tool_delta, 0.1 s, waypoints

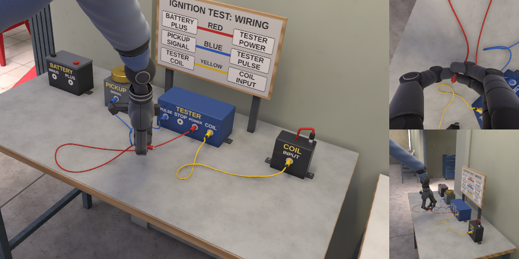R -94 696 954, 2 99 15, -6 -15 99, 0, tips 0 -11 158, 15 1 156, -15 15 164. Base. Camera 778, 4 55 84, 100 -8 0

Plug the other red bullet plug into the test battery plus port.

R574579510503502470500t500513492i500497498m500479487 B500500500
